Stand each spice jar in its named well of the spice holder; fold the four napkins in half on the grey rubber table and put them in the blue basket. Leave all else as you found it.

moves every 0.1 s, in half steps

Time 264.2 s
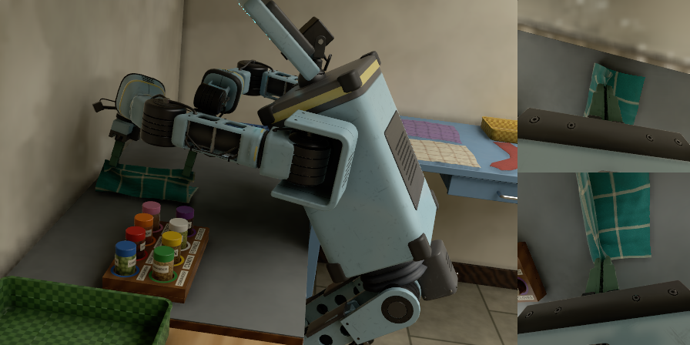C520 R468658661478597487507515599002e507605740 L418660665478597487506515599002e458605601

R506520547495498509500 L504520549494500511500
R505526541497500508500 L503526541497498510500
R503532535497500508500 L501530534497498508500
R503534527497498506500 L501534526497500506500
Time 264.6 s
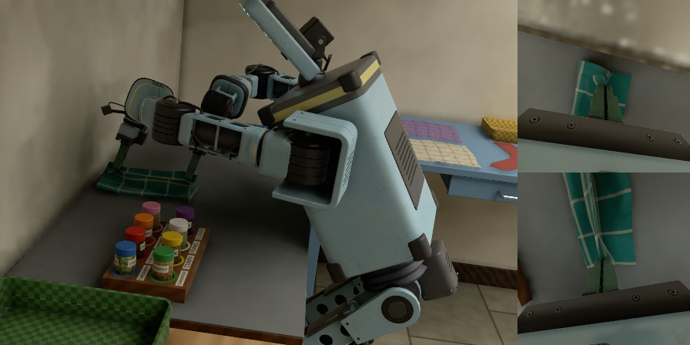C520 R469665671471594484505518598002e514609750 L418666675471594483504519598002e463608612

R502534518497498504500 L501534520497500506500
R501530510498500502500 L501532510
R501528504 L499528504
R500520502 L497518504
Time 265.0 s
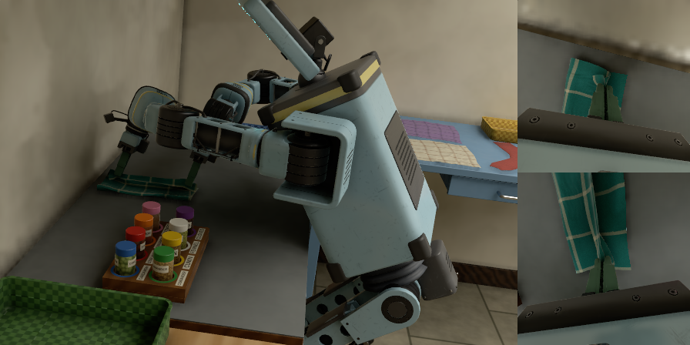C520 R469671673470594482504520598002e516614753 L419672677470594482503520598002e465611616

R500512500 L498512502
L500506500
R502502500
hold
R500500500
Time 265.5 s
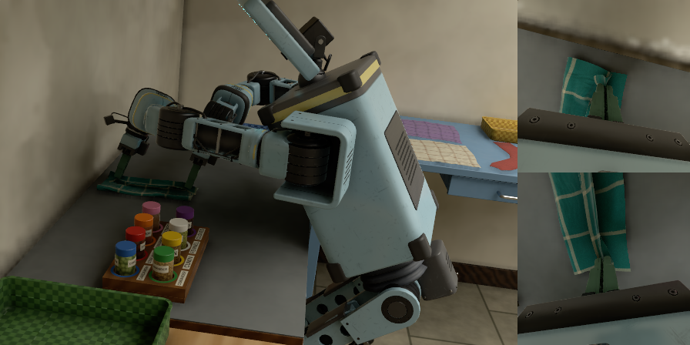C520 R469672673470594483504520598002e517615753 L419673677470594482503520598002e465612617

L498500500
R500500502502500500510 L498502502502500500510
R501500508508502501509 L499502508508502499509
R502500512514504500511e489480490 L502502514514506498517
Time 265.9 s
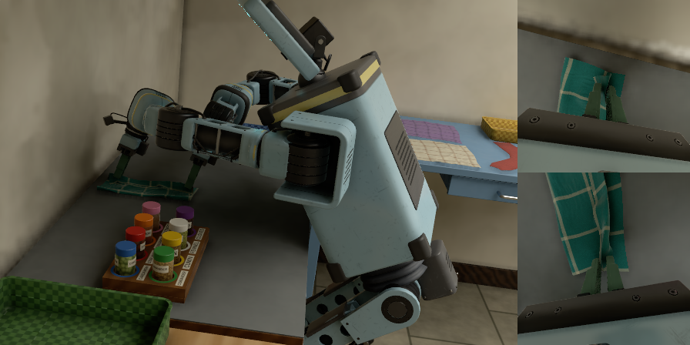C520 R469672674470594486505516599012e516614752 L418674678470594486504516599011e465613616

R502500514518504498500 L502500514518506498500
R500502516518506498513 L502502514518506498516
R500502516518506498500 L502502516518506498500
R500500514516504498500 L502502514514504498500
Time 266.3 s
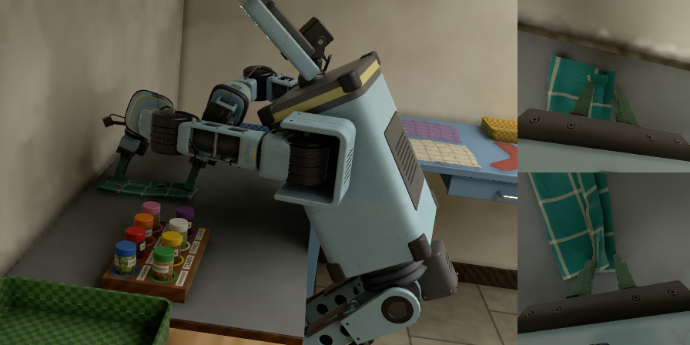C520 R469673677470596500509502600032e513610749 L419674681471596500509502600033e462613610

R501500506 L501500506508502499500
R502500502
hold
R500500500
R500498500 L500498500
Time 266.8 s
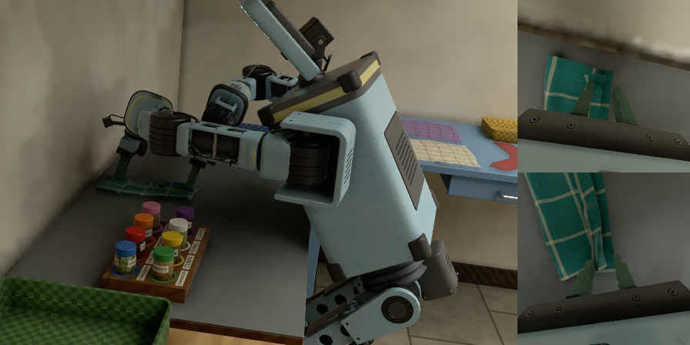C520 R469672678471596503509500600032e512610748 L419674682471596503509500600033e461614609

R500494500 L500492500
R498484498 L500484498
R497474492 L499474494
R496472483500500498500 L498472486501500496500
